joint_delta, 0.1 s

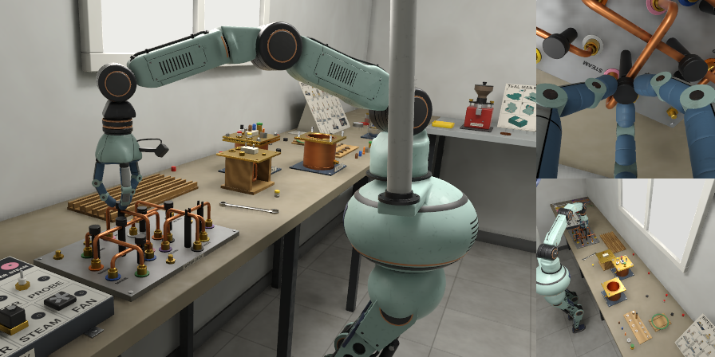R joints -49 58 48 -5 70 -39, 438 516 960, 0 0 -100, 1 100 0, 17, tips 0 -17 146, 15 8 146, -14 8 146. Torso joints 304. Base. Camera -278 1230 1306, 44 -86 -28, -88 -47 5

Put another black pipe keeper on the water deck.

R500501500500500500503t500498500i502501500m498502500 B500500500
